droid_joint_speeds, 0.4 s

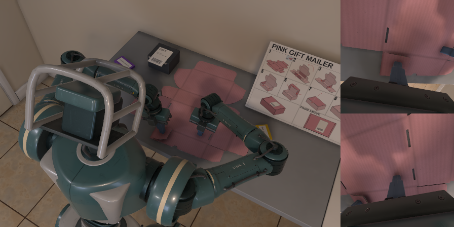R joints 82 42 -95 104 -95 75 -120, 446 -147 875, 0 12 -99, 2 -99 -12, 0. L joints 87 25 -102 110 -96 64 -94, 379 -1 884, 0 -26 -97, 2 -97 26, 0. Torso joints 391. Base. Camera -262 -360 1964, 54 27 -80, 45 -90 0

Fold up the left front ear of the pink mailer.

[0.00, 0.00, 0.00, 0.00, 0.00, 0.00, 0.00, 1.00, -0.01, -0.01, -0.01, -0.01, -0.01, -0.01, 0.00, 1.00, 0.000, 0.000, 0.000, 0.000]
